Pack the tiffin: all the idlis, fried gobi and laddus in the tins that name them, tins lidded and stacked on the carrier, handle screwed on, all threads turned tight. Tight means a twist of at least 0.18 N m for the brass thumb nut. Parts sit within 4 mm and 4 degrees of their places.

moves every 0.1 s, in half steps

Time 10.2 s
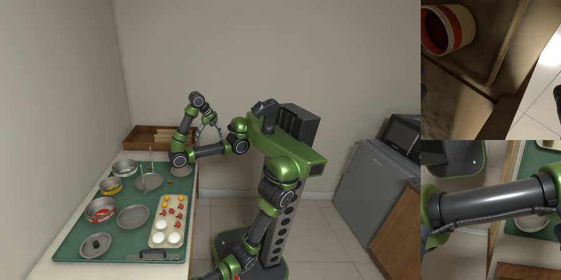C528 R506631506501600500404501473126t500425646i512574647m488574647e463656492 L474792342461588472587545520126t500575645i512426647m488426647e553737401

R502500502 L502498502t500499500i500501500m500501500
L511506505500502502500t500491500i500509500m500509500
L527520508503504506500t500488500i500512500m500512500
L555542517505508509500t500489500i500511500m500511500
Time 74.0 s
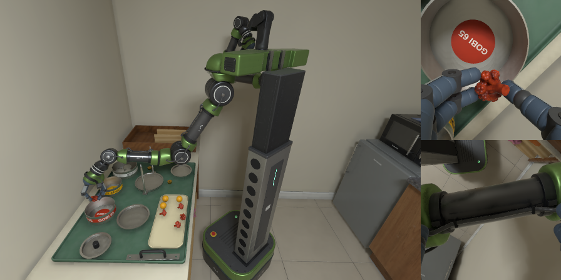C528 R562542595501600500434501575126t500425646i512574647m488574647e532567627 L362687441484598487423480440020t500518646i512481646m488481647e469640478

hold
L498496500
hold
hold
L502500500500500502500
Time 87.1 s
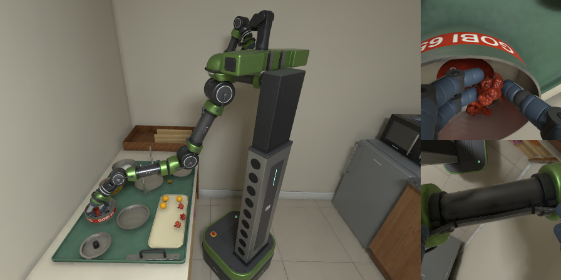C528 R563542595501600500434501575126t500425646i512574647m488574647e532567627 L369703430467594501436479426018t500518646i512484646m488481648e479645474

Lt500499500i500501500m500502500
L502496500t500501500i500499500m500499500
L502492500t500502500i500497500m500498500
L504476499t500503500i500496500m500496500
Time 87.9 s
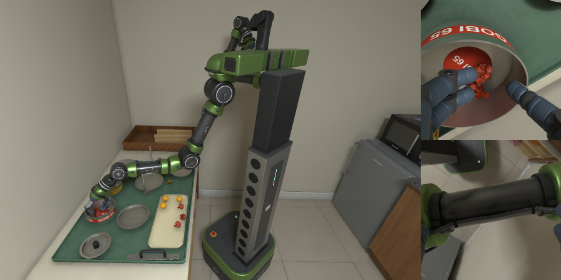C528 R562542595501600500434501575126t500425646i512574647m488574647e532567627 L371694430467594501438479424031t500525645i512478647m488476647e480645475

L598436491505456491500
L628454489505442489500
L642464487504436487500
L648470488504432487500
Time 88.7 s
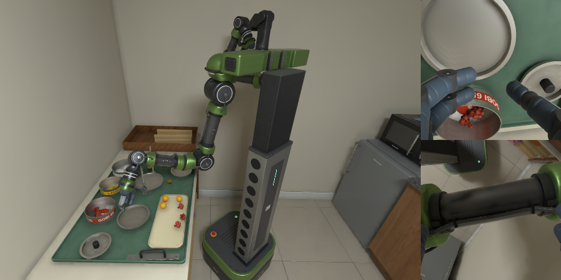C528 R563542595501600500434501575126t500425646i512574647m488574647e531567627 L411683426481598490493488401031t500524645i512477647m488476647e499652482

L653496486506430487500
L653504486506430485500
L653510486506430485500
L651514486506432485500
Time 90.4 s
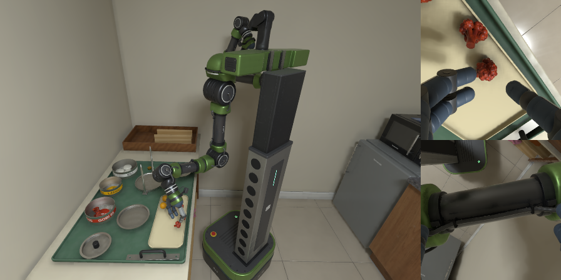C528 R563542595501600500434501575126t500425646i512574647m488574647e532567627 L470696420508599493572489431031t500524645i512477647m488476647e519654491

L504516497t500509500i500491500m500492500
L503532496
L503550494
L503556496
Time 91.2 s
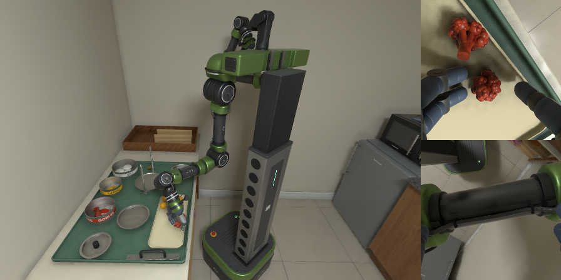C528 R563542595501600500434501575126t500425646i512574647m488574647e532567627 L470707420508599493572489431048t500533645i512468647m488468647e519654492

hold
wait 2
Lt500495500i500505500m500505500
hold
Li500505500m500505500
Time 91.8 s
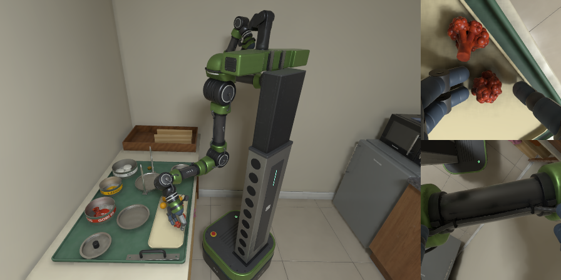C528 R563542595501600500434501575126t500425646i512574647m488574647e532567627 L470708420508599493572489431042t500530645i512471647m488471647e519654492

Lt500495500i500505500m500506500
Lt500495500i500505500m500506500
Li500505500m500506500
Lt500495500i500505500m500506500
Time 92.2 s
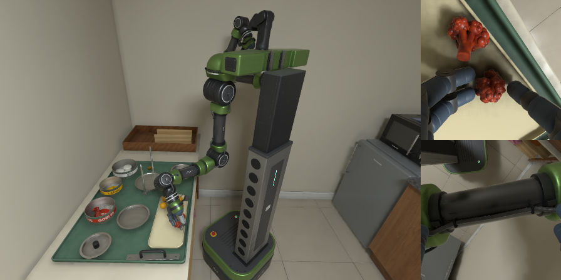C528 R563542595501600500434501575126t500425646i512574647m488574647e531567627 L470708420508599493572489431031t500525645i512476647m488477647e519654492

Lt500495500i500505500m500506500
Lt500501500i500505500m500501500
Lt500501500i500505500
Lt500498500i500501500m500503499
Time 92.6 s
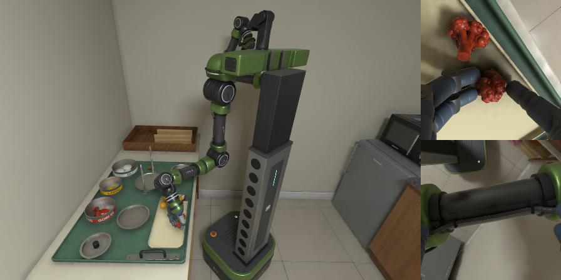C528 R563542595501600500434501575126t500425646i512574647m488574647e532567627 L470707420508599493572489431028t500524646i512480647m488479647e519654492

Lt500494499m500505499
L502488500i500500499
L502470500i500502499
L498452500
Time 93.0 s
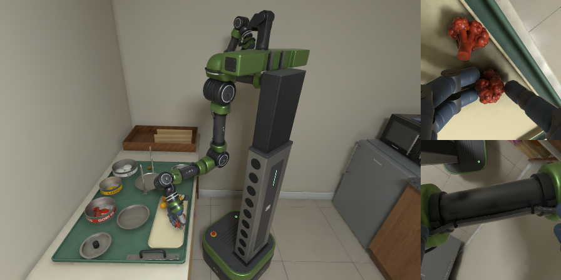C528 R563542595501600500434501575126t500425646i512574647m488574647e531567627 L470706420508599493572489431025t500522646i512480647m488481647e519654492

L492438499i500503499
L472438504500506500500
L443444508502518500500
L411456512504532501500
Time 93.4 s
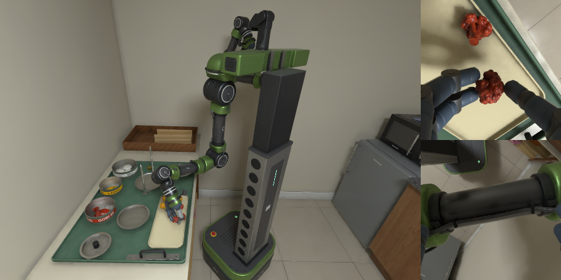C528 R563542595501600500434501575126t500425646i512574647m488574647e531567627 L467698420507599492570489430025t500522646i512481647m488481647e517654490

L381468516504542501500
L363478518506548501500
L353482520504552501500
L349482520506552503500
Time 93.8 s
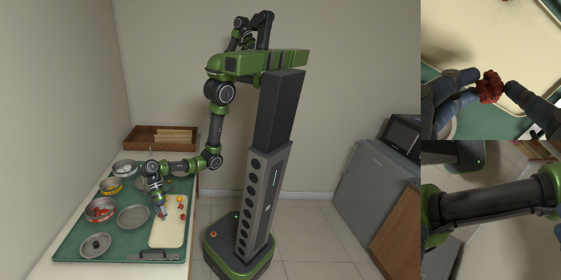C528 R563542595501600500434501575126t500425646i512574647m488574647e532567627 L448694423506600494552491415025t500522646i512481647m488481647e509653485

L347482520504552503500
L348482522506552503500
L348484522504552503500
L350484522506552503500
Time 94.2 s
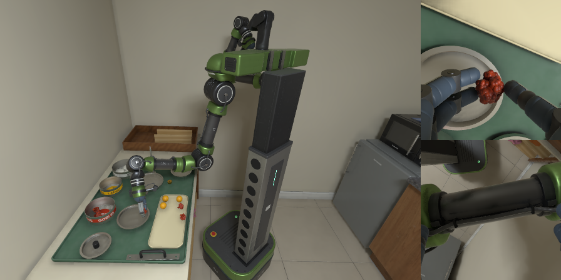C528 R563542595501600500434501575126t500425646i512574647m488574647e532567627 L425691426504600495528494404025t500522646i512481647m488481647e496651480

L349482520504552503500
L349482520506552503500
L348482522504552503500
L352482522504552503500
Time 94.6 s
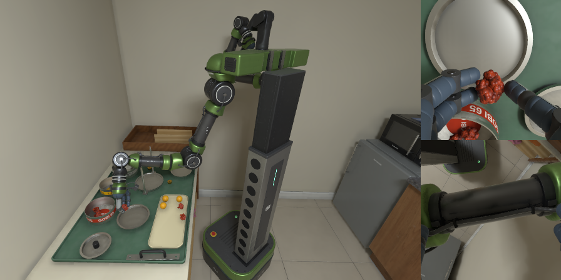C528 R562542595501600500434501575126t500425646i512574647m488574647e532567627 L401689429502600497501497400025t500522646i512481647m488481647e481646477

L358482521504550503500
L375484517504544503500
L401486513504534503500
L433490509503522504500
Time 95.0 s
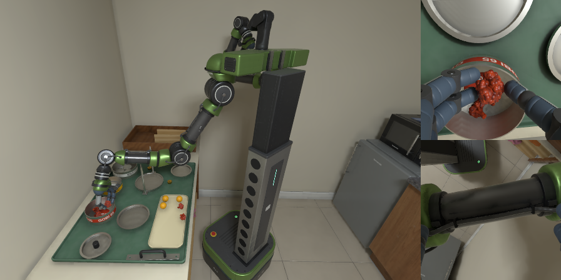C528 R562542595501600500434501575126t500425646i512574647m488574647e532567627 L381687432501600499477500403025t500522646i512481647m488481647e467639474

hold
L484494502500506502500
hold
L500496500
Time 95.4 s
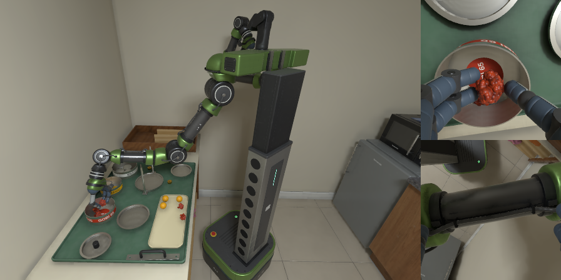C528 R563542595501600500434501575126t500425646i512574647m488574647e532567627 L376687433500600500472500404025t500522646i512481647m488481647e464636474

hold
hold
L504514501
L504532501
L504554501
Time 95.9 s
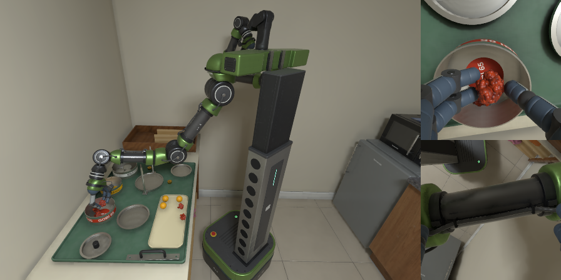C528 R562542595501600500434501575126t500425646i512574647m488574647e532567627 L376688433500600500472500404025t500522646i512481647m488481647e464636474

L502566502
L502564500
L502556500
L504544499500500502500
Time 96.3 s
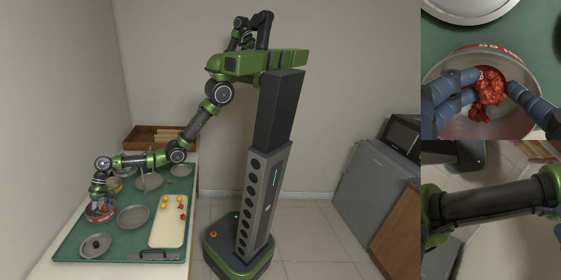C528 R562542595501600500434501575126t500425646i512574647m488574647e532567627 L376698433500600500472500404025t500522646i512481647m488481647e464636474

L504534499
L504522499
hold
hold
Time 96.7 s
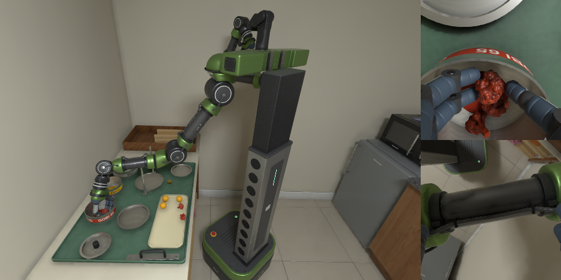C528 R563542595501600500434501575126t500425646i512574647m488574647e532567627 L376703433500600500472500404025t500522646i512481647m488481647e464636474

hold
hold
L502498502500502500500t500497499m500502499
Lt500499500i500501500m500501500
Lt500501500i500499500m500499500
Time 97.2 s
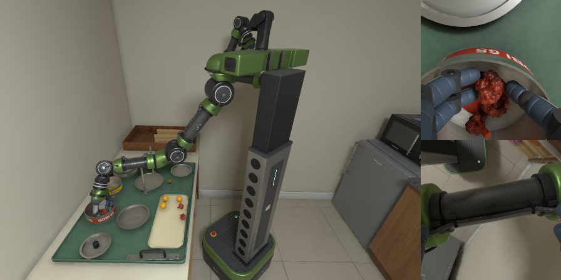C528 R563542595501600500434501575126t500425646i512574647m488574647e532567627 L376703433500600500471500404025t500523646i512480647m488480647e464636474

L502494500500500500500t500502500i500498500m500498500
L504476499t500503500i500497500m500497500
L506454499t500502500i500497500m500496500
L518430500500496500500t500501500
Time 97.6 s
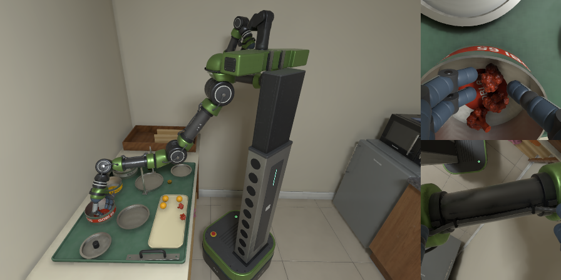C528 R562542595501600500434501575126t500425646i512574647m488574647e532567627 L376700433500600500471500404031t500525646i512478647m488477647e464636474

L538420499500490500500
L575432500498478500500i500499500
L611456501498466498500
L637476502496458499500
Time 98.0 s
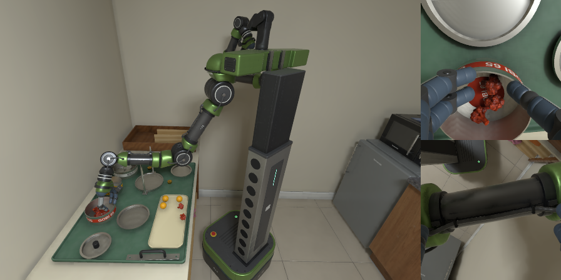C528 R563542595501600500434501575126t500425646i512574647m488574647e532567627 L387690433500600499482499402032t500525646i512477647m488476647e471641476

L652488502496454499500m500500499
L656494501496452499500
L660496501496452497500
L660498501496452497500
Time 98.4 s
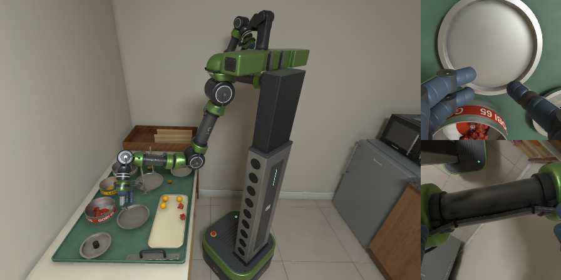C528 R563542595501600500434501575126t500425646i512574647m488574647e532567627 L406689433500600497503497400032t500525646i512477647m488476646e487648479

L660498501496452497500
L660498501496452497500
L658498501496452497500
L658498501496452497500
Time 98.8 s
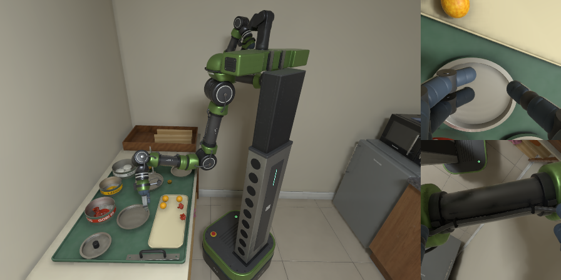C528 R563542595501600500434501575126t500425646i512574647m488574647e531567627 L433689433502600495530494405032t500525646i512477647m488476646e502653484

L658498501494452497500
L658498501494450497500
L656500501494452497500
L647510501496456499500
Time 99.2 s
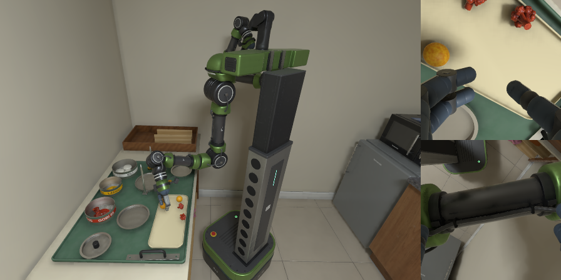C528 R563542595501600500434501575126t500425646i512574647m488574647e531567627 L456689433505600493553491416032t500525646i512477647m488476646e517654490

L633522500498462498500
L597534501498472498500
L559542500
L526534501
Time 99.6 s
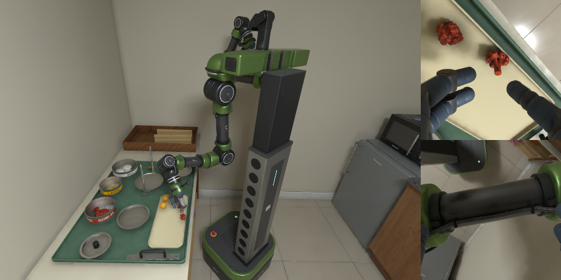C528 R563542595501600500434501575126t500425646i512574647m488574647e531567627 L471694433506600492565490424032t500525646i512477647m488476646e527653496

hold
hold
hold
hold
hold
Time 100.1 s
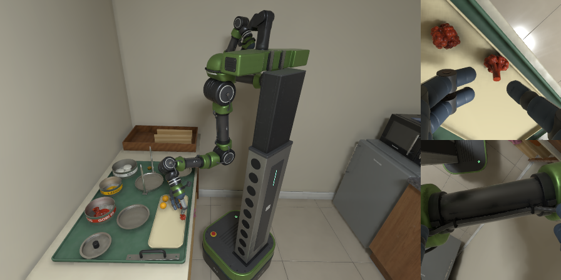C528 R563542595501600500434501575126t500425646i512574647m488574647e531567627 L471696433507599492565490425032t500525646i512477647m488476646e528653497

L514512496500496500500t500508500i500491500m500492500
L525526493500492500500
L527544492500490500500i500493500
L523554493
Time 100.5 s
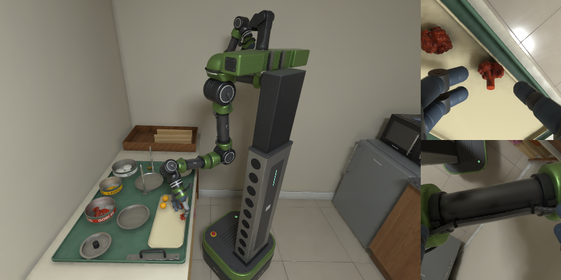C528 R563542595501600500434501575126t500425646i512574647m488574647e531567627 L474700433507599492568490427047t500533646i512469647m488469646e529653498

L514554496
L508546497500498500500
L504530497
hold
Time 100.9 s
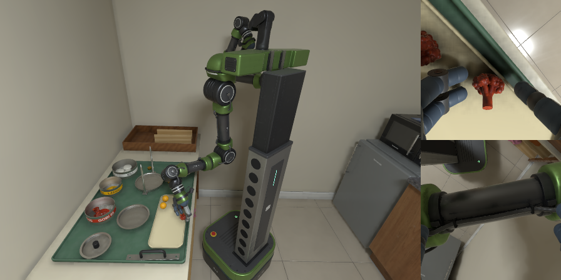C528 R563542595501600500434501575126t500425646i512574647m488574647e532567627 L475707432507599493569489428048t500533646i512468647m488468646e529653499

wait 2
L502500500
hold
Lt500495500i500505500m500504500
Lm500505500
Lt500494500i500505500
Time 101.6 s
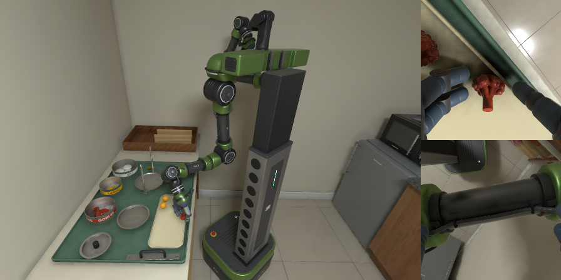C528 R563542595501600500434501575126t500425646i512574647m488574647e532567627 L475707432507599492569489428042t500530646i512471647m488471646e529653499

Lt500494500i500506500m500505500
Lt500494500i500506500m500505500
Lt500494500i500506500
Lt500494500i500506500m500504500
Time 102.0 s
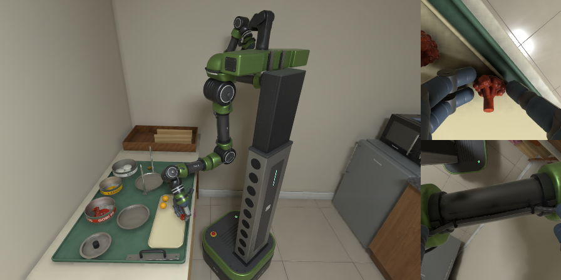C528 R563542595501600500434501575126t500425646i512574647m488574647e531567627 L475707432507599492569489428031t500524646i512477647m488476646e529653499

Lt500499500i500501500m500504501
Lm500504500
Lm500505500
Lt500497499i500503499m500501499
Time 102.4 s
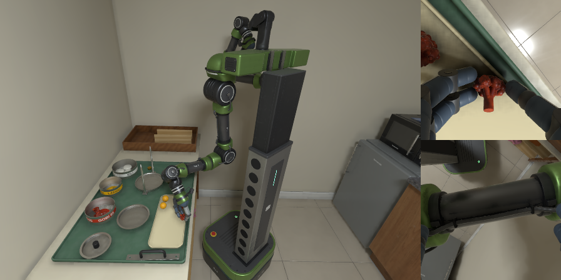C528 R563542595501600500434501575126t500425646i512574647m488574647e532567627 L475707432507599492569489428028t500523646i512477647m488479647e529653499

Lt500494498i500505499m500502499
L502496500
L502480500i500504499
L500462500
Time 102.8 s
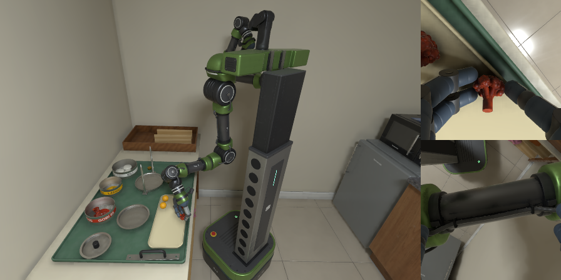C528 R563542595501600500434501575126t500425646i512574647m488574647e531567627 L475706432507599493569489428026t500522645i512478647m488479647e529653499

L494446499m500503499
L482438500500504500500
L454442502502518500500
L424452504502536500500
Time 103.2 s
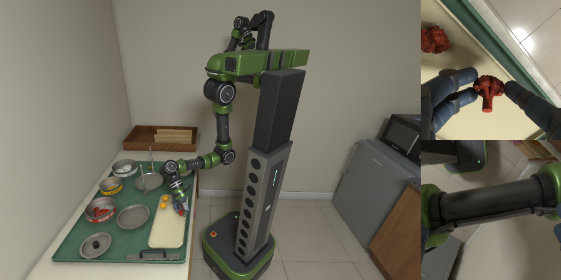C528 R563542595501600500434501575126t500425646i512574647m488574647e531567627 L473698432507599492567489427026t500522645i512478647m488480646e528653497

L392466504504554499500
L370476505504564499500
L358482507506568499500
L352484508506570501500
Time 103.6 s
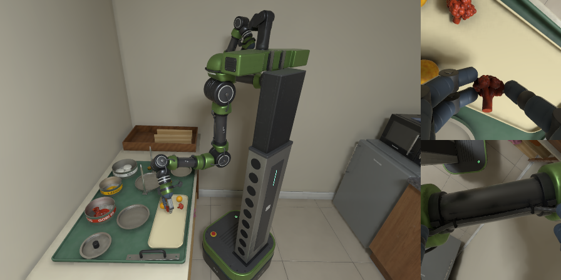C528 R563542595501600500434501575126t500425646i512574647m488574647e532567627 L455694433506600492543491410026t500522645i512478647m488480646e520654491

L350486508506570501500
L350486508506570501500
L348486508504570501500
L348486508504570501500
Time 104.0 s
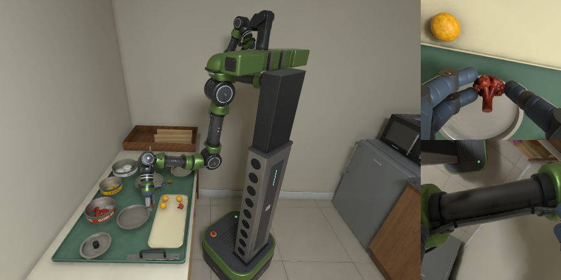C528 R563542595501600500434501575126t500425646i512574647m488574647e532567627 L432692435504600494508494401026t500522645i512478647m488480646e508653486

L348486508504570501500
L350484510506570501500
L350484508506570501500
L350484508506570503500
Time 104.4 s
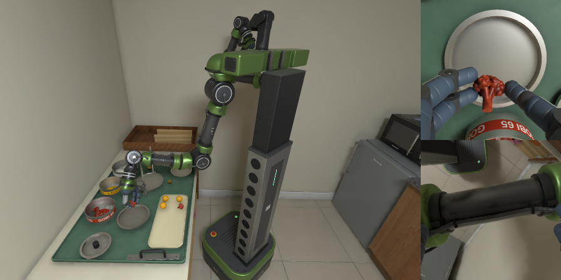C528 R562542595501600500434501575126t500425646i512574647m488574647e532567627 L409690436503600496472497404026t500522645i512478647m488480646e493651482

L350484508506570503500
L350484508504570503500
L356484507504568503500
L366486506504564501500
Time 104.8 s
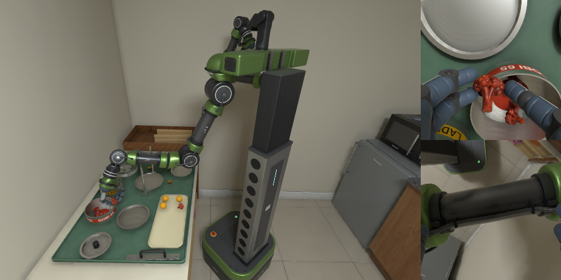C528 R562542595501600500434501575126t500425646i512574647m488574647e532567627 L386688438501600498439499420026t500522645i512478647m488480646e478645478

L390488505504552501500
L418490503504540501500
L452492502
L476494501
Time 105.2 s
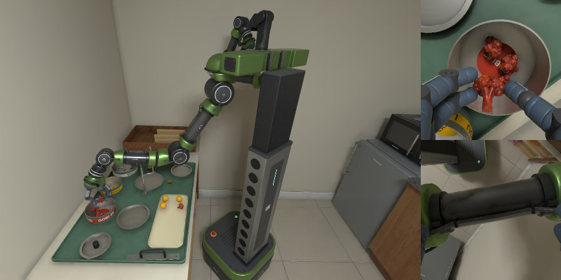C528 R562542595501600500434501575126t500425646i512574647m488574647e532567627 L371687438501600500422501437026t500522645i512478647m488480646e467638474

L492496501500506502500
L500496500500502502500
hold
hold
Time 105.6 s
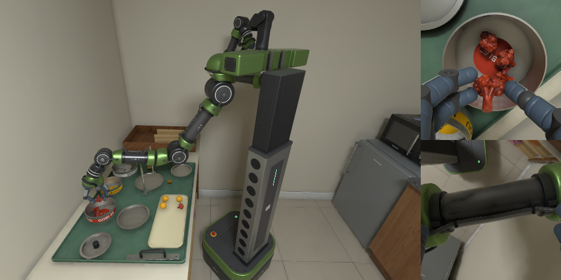C528 R563542595501600500434501575126t500425646i512574647m488574647e532567627 L369687439500600500421500439026t500522645i512478647m488480646e466638474

hold
hold
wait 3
L504498503510500501500
L505502507524498501500
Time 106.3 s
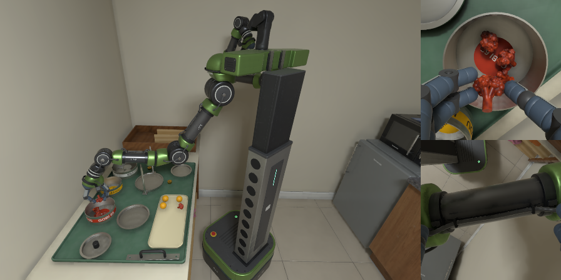C528 R563542595501600500434501575126t500425646i512574647m488574647e532567627 L369687439500600502421501439026t500522645i512478647m488480646e466638474

L506508511542496500500
L504514514554496499500
L504530514550496499500
L503542510538496501500
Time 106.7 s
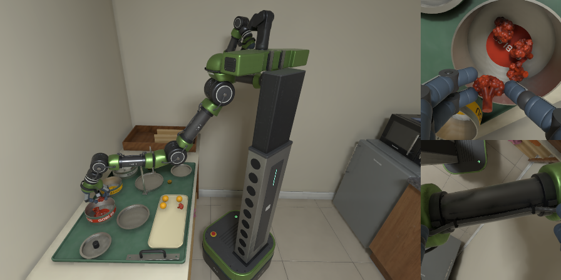C528 R563542595501600500434501575126t500425646i512574647m488574647e532567627 L370690441501597526422517440026t500522645i512478647m488480646e464635469

L505554507
L503554506
L503548504
L502540502
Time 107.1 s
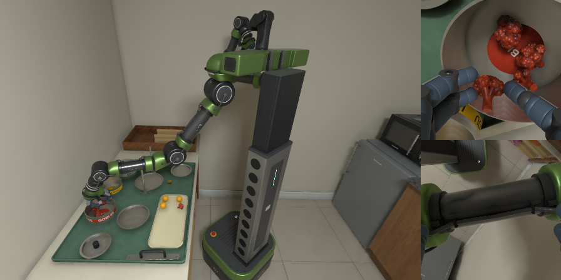C528 R563542595501600500434501575126t500425646i512574647m488574647e532567628 L370698442500594533423521440026t500522645i512478647m488480646e463634467

L504526499500500500500
hold
hold
hold
hold
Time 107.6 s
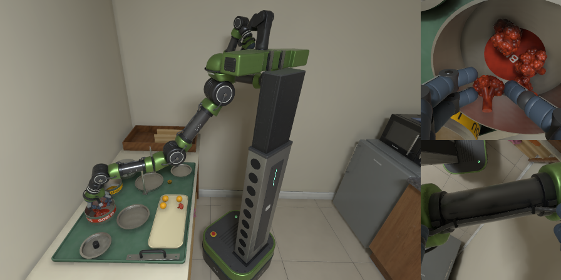C528 R563542595501600500434501575126t500425646i512574647m488574647e532567627 L370701442500594533423521440026t500522645i512478647m488480646e463634467

Lt500497500m500502500
L502498500500502500500t500499500i500501500m500501500
Lt500501500i500499500m500499500
L502494500500500500500t500502500i500498500m500498500
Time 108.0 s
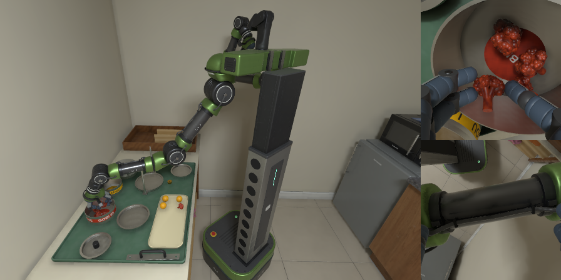C528 R563542595501600500434501575126t500425646i512574647m488574647e532567627 L370701442500595533422521441028t500523646i512477647m488479647e463634467

L504474499t500503500i500497500m500497500
L508454501t500502500
L531436502498498500500m500498500
L559432504496498499500
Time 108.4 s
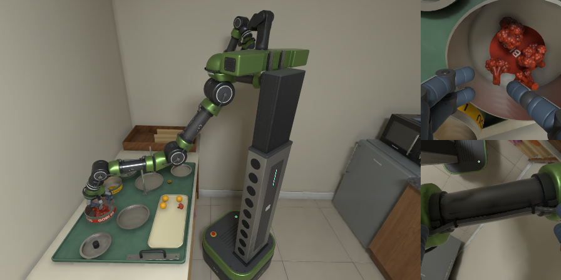C528 R562542595501600500434501575126t500425646i512574647m488574647e532567627 L371695442500595532423520440032t500525646i512475647m488476647e464635468

L598446507494496497500i500500499
L628466509491494495500
L649484512489492495500
L657492513489492495500
